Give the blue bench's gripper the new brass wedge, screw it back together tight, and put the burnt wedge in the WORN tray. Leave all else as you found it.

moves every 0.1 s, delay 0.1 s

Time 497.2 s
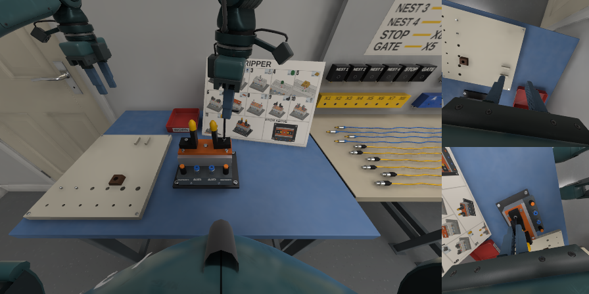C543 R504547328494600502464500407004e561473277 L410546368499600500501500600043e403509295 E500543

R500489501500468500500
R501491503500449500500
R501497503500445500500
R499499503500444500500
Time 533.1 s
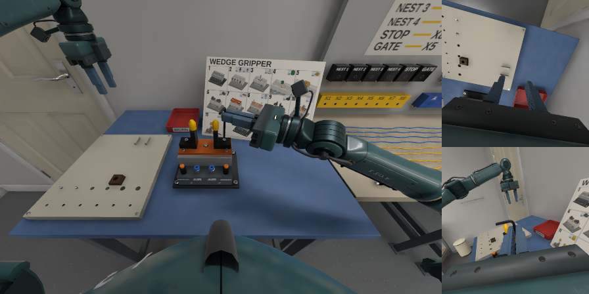C543 R501546329409500542542499591005e617565275 L410546368499600500501500600043e403509295 E500543

hold
R505497500499500495500
R513497501499500490500
R524503502499500481500
R535510503499499473500
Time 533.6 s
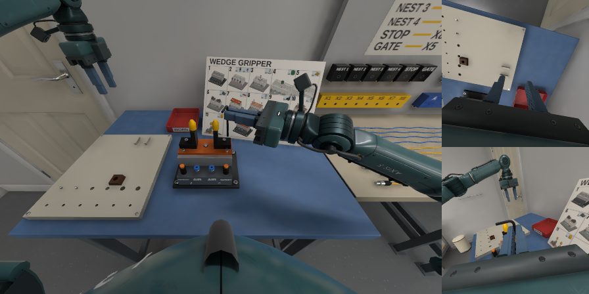C543 R505545329410510542542496591005e622554274 L410546368499600500501500600043e403509295 E500543

R542515502499497468500
R544519501498495467500
R545522501497494467500
R546524501496494467500
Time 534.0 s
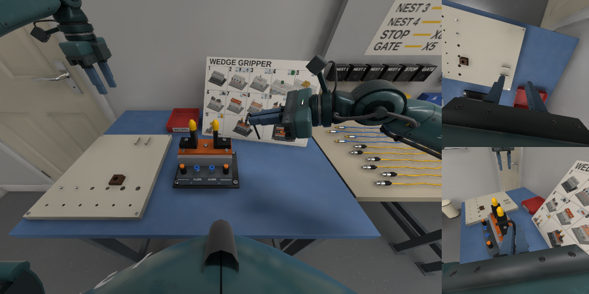C543 R523552330423551538532480593005e626543269 L410546368499600500501500600043e403509295 E500543

R547526501495493467500
R548529501494492467500
R549533501494491467500
R550536501493490467500
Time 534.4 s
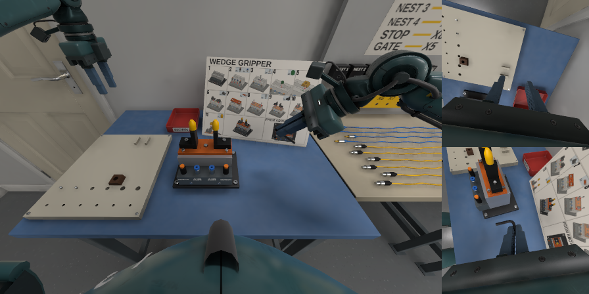C543 R544564330452584525509477597005e625540271 L410546368499600500501500600043e403509295 E500543

R548542501491489469500
R544547502491490472500
R535549502493493478500
R524546501495495484500
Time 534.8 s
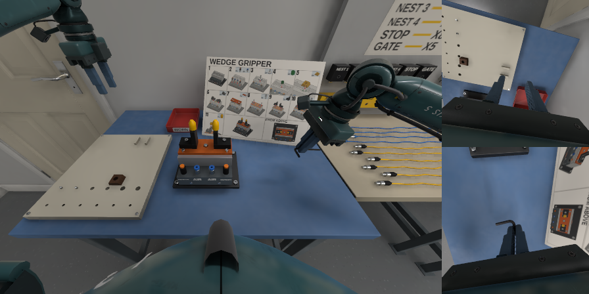C543 R564582330489599508486490598005e623542275 L410546368499600500501500600043e403509295 E500543

R513537500498497491500
R504525500
R501517500500500499500
R500512501
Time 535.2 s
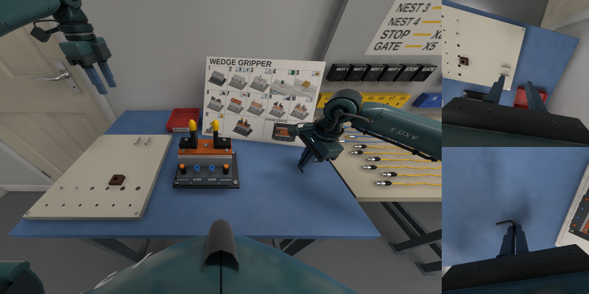C543 R569596330500600505481495598005e623546275 L410546368499600500501500600043e403509295 E500543

hold
R499502500
hold
hold
R499502500500500500513
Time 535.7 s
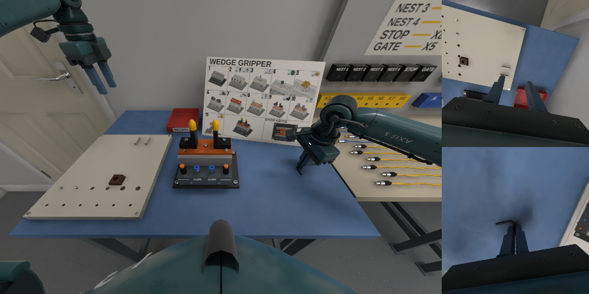C543 R569598330500600505481495598005e622546275 L410546368499600500501500600043e403509296 E500543

hold
hold
R500503498
R500498498 L502499494
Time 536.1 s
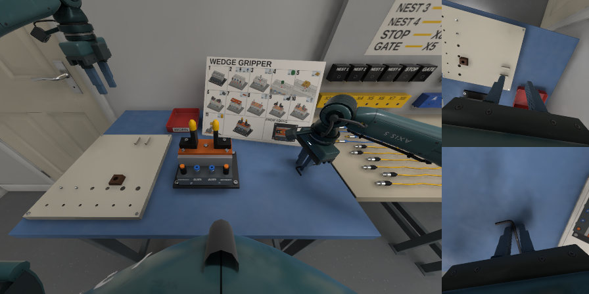C543 R569598330500600505481495598017e622546275 L410546368499600500501500600043e403509295 E500543

R500490498e501492500 L504497485
R500479498e501489500 L505499472
R500471496499500500500 L508507459
R499471494497500500500 L510514451e462504464
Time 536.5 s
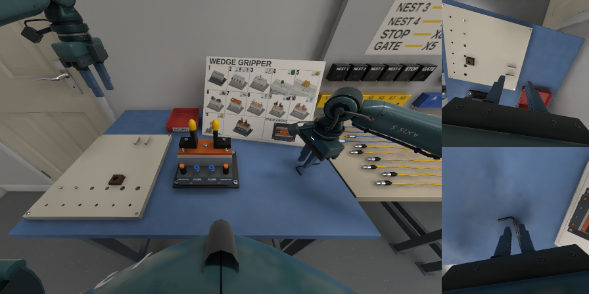C543 R569590329500600504481496598018e623542275 L413547357499600500501500600043e392508286 E500543

R498478492496500500500 L512520447e464508462
R499486492497500500500 L513526445e467514464
R499493495 L512532445499501499500e471519466
L511536448e476521469
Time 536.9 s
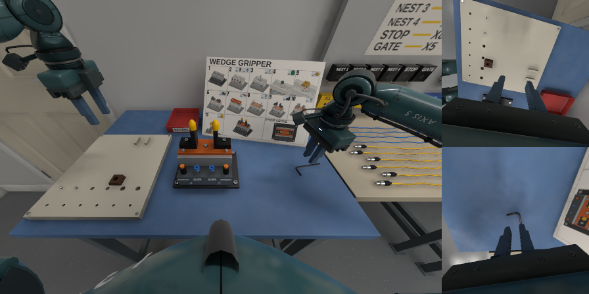C543 R568583326500600500481500598018e622540276 L418558333499600501501499600043e377514271 E500543

L510542453e480523473
L509546461e484521477
L506548471
L504545481
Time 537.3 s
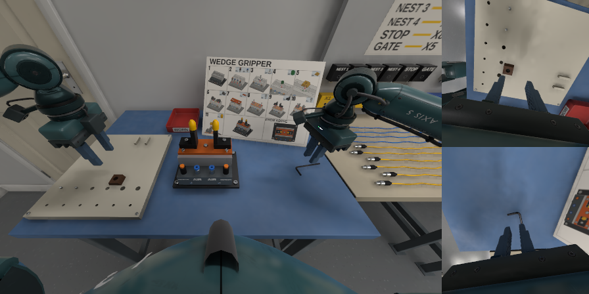C543 R568583326500600500481500598018e622540276 L422577316500600501502499600043e371523261 E500543

L502535491
L501522497
L500510499
hold
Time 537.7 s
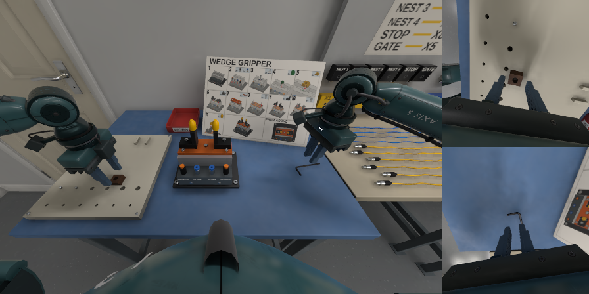C543 R568583326500600500481500598018e622540276 L422588314500600500502500600043e370527260 E500543

hold
L501504501
L501509501500499500500
L501511501
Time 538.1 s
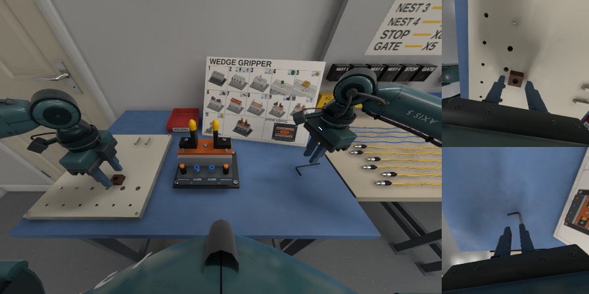C543 R568583326500600500481500598018e622540276 L422590314500600500501500600043e370527261 E500543

L500509500
L500506500
hold
L500500500
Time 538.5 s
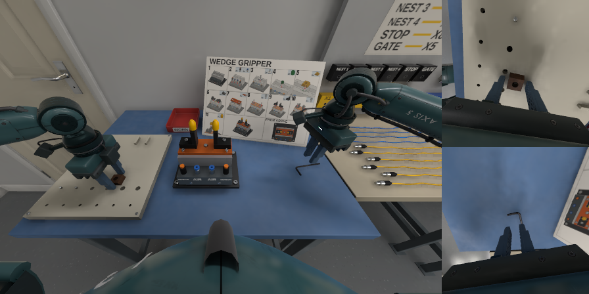C543 R568583326500600500481500598018e622540276 L423592314500600500501500600043e370528261 E500543

L500500500501500500460
L500500500501500500460
L500500500500500500460
L500499500499500500466
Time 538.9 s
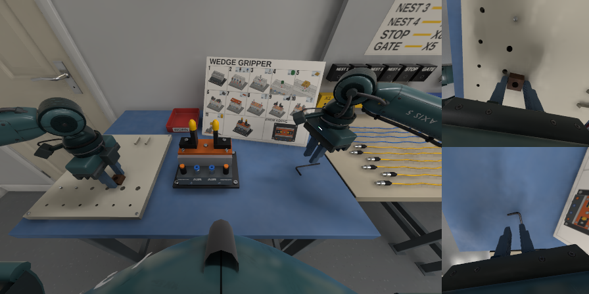C543 R568583326500600500481500598018e622540276 L423592314500600501501499600030e370528261 E500543

hold
L500500500
L500499500
L500493500
L500487500
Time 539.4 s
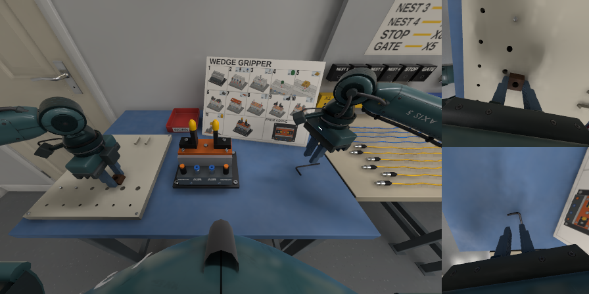C543 R568583326500600500481500598018e622540276 L422592314500600500501500600029e370528261 E500543

L500490500
L500496500
hold
hold
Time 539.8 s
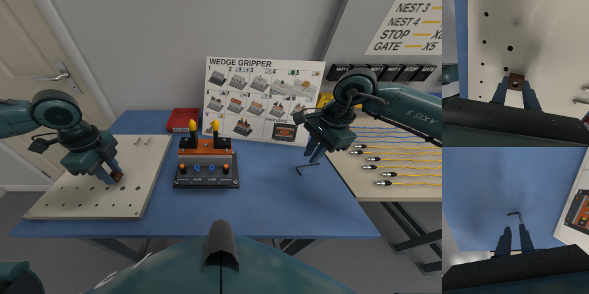C543 R568583326500600500481500598018e622540276 L422588314500600500501500600029e370527261 E500543

L505495509501500500500
L510489521e510488520
L516485536501501500500e517481531
L521484548503501500500e524481539
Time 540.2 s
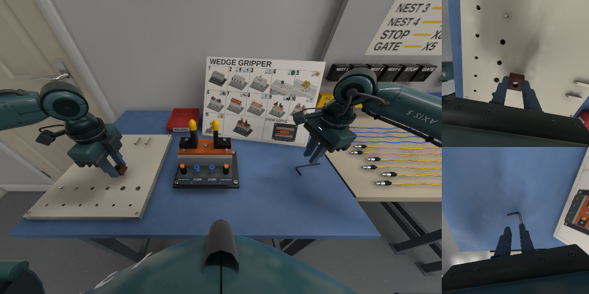C543 R568583326500600500481500598018e622540276 L426585323500600501501499600029e374522269 E500543

L524485555504501500500e529483541
L525487558505502499500e532486540
L525490559506502499500e534491538
L526492559507502499500e536496536
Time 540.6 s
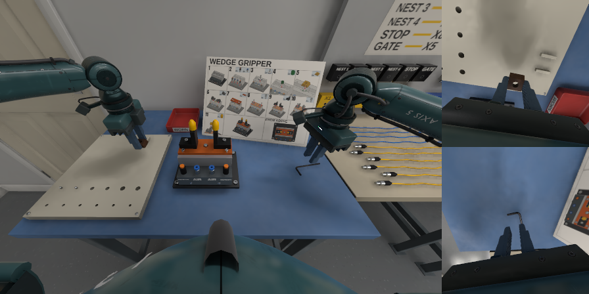C543 R568583326500600500481500598018e622540276 L437579347501600507504493600029e388517286 E500543

L526494559507502500500e540499535
L526496559507502500500e542503533
L525498560507502500500e545508531
L524501559507502500500e549511529
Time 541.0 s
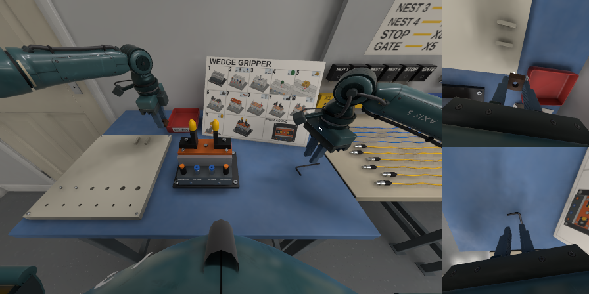C543 R568583326500600500481500598018e622540276 L449577373501599516507484599029e407518301 E500543

L523505555507502500500e550515525
L520509547506502500500e549518520
L512513532505501500500
L506514517
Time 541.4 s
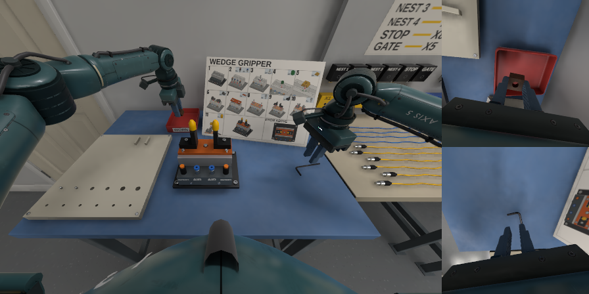C543 R568583326500600500481500598018e622540276 L457581392502597523509477597029e427525310 E500543

L501509506
hold
hold
hold
hold
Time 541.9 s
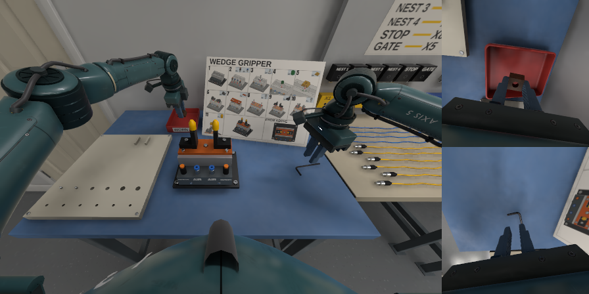C543 R568583326500600500481500598018e622540276 L458583394502597524509476597029e429527311 E500543

hold
L499500500
hold
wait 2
L500509500
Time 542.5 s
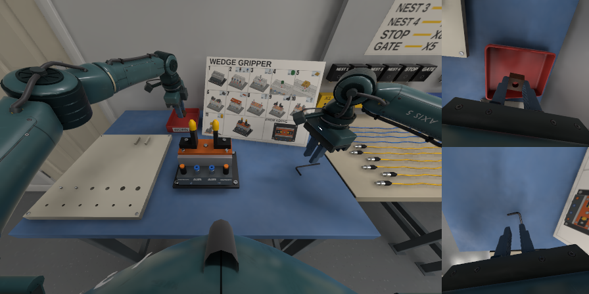C543 R568583326500600500481500598018e622540276 L458584394502597524509476597029e428527311 E500543

L500518499500501500500
L501522499
L501520500
L501516500
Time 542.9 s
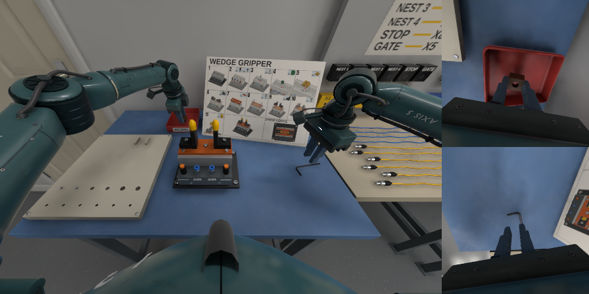C543 R568583326500600500481500598018e622540276 L458592394502597524510476597029e428531311 E500543

L500510501
L500505500
hold
hold
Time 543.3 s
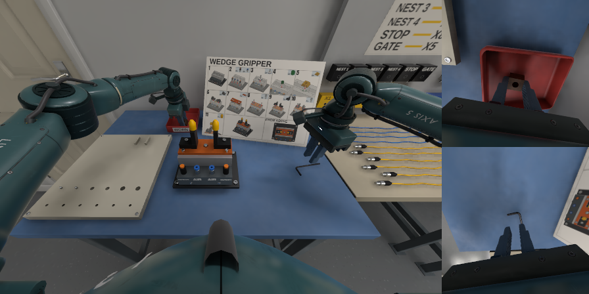C543 R568583326500600500481500598018e622540276 L458595394502597524510476596029e428533311 E500543

L500500500500500500511
hold
hold
hold
L500498500
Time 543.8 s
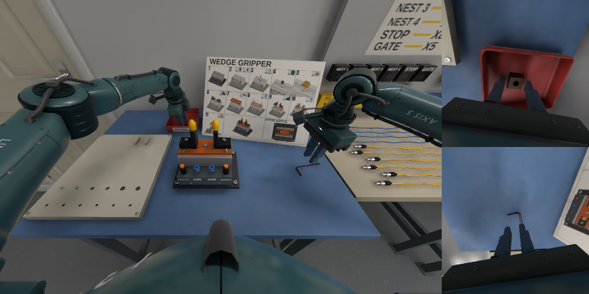C543 R568583326500600500481500598018e622540276 L458595394502597524510476596040e428533311 E500543

L500490499
L500481497
L499475496e495483497
L499473496
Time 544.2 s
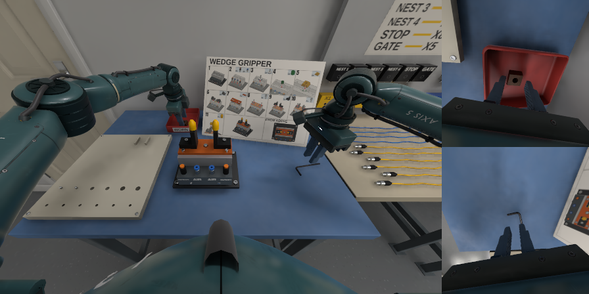C543 R568583326500600500481500598018e622540276 L458589393503597524510476596040e427528311 E500543

L499476491
L499481484499500500520
L497479471498500500500
L496475457496500500500e465476482
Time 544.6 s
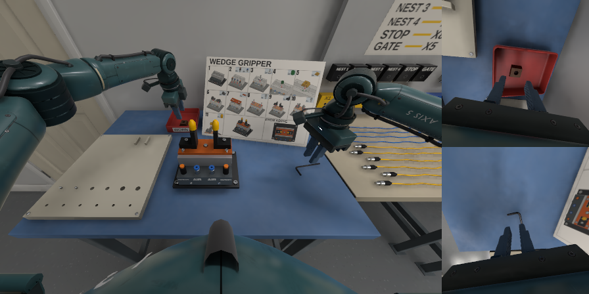C543 R568583326500600500481500598018e622540276 L457580388502597524510476597047e419521307 E500543

L495473447495500500500e464474478
L495475443493500501500e468477477
L494477441491500501500e472482477
L494479441490500501500e475486478
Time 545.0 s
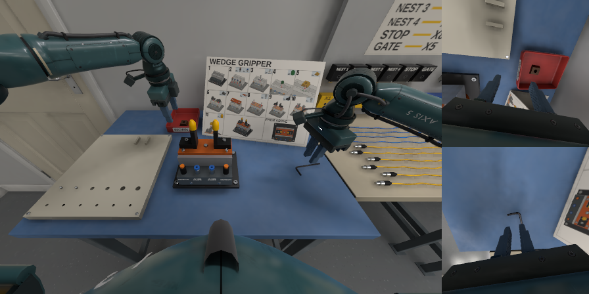C543 R568583326500600500481500598018e622540276 L455568365501599516510484598060e404511297 E500543

L495483444490500501500e479489480
L496488451490500500500e483492483
L497496464492500500500
L498502478495500501500
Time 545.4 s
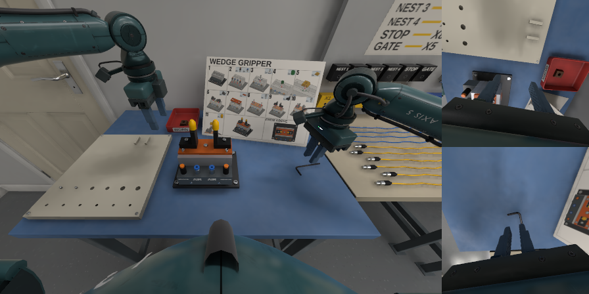C543 R568583326500600500481500598018e622540276 L453561342501600504510496599060e396507290 E500543

L499503489
hold
hold
hold
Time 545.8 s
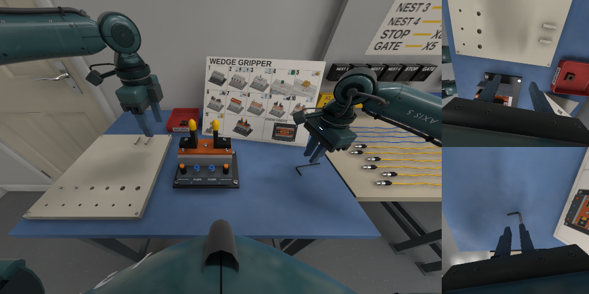C543 R568583326500600500481500598018e622540276 L452562338500600501510499600060e395508289 E500543

hold
hold
hold
hold
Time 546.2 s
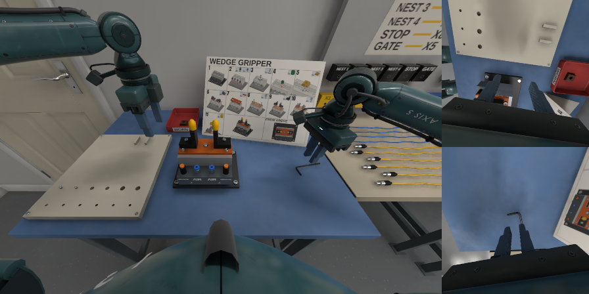C543 R568583326500600500481500598018e622540276 L452562338500600501510499600060e395508289 E500543

hold
hold
hold
hold
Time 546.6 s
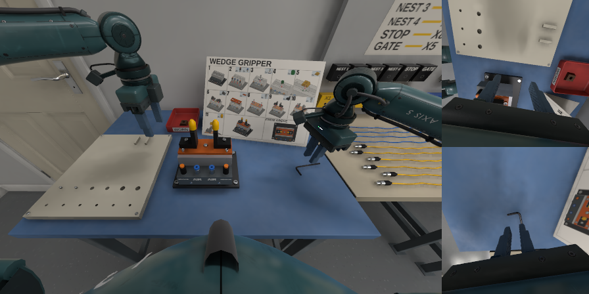C543 R568583326500600500481500598018e622540276 L452562338500600501510500600060e395508289 E500543

done
